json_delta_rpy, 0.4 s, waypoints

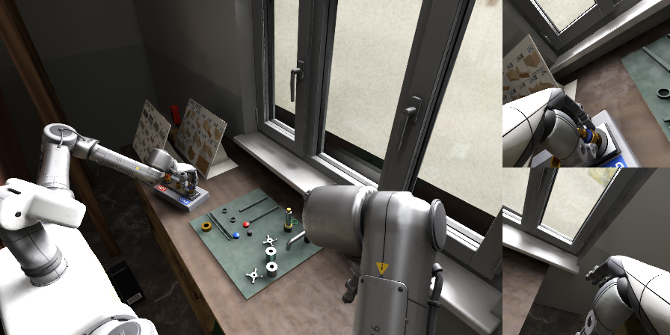R 454 -480 1224, 0 1 -100, 88 -48 0, 104, tips 9 -10 133, 25 112 135, 7 113 135, -11 113 131. L 604 405 866, -1 1 -100, -98 -18 1, 18, tips 15 -31 134, 26 -65 136, 7 -65 135, -11 -43 68. Base. Camera 101 -566 1690, 55 61 -57, 71 -70 -5

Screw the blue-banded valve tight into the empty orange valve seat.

{"right": {"position": {"x": 0.2, "y": 0.0, "z": -0.1}}, "left": {"position": {"x": -0.2, "y": 0.3, "z": 0.2}, "rotation": {"roll": -0.7, "pitch": -0.3, "yaw": -36.3}, "grip": 0.03, "thumb": {"thumb_x": 0.6, "thumb_y": -11.0, "thumb_z": -2.7}, "index": {"index_x": -1.4, "index_y": 7.4, "index_z": -2.2}, "middle": {"middle_x": -0.1, "middle_y": 4.6, "middle_z": -1.7}, "ring": {"ring_x": 0.0, "ring_y": -1.2, "ring_z": -5.0}}, "base": {"forward": -0.1, "left": 0.1, "turn_left": 0.0}}
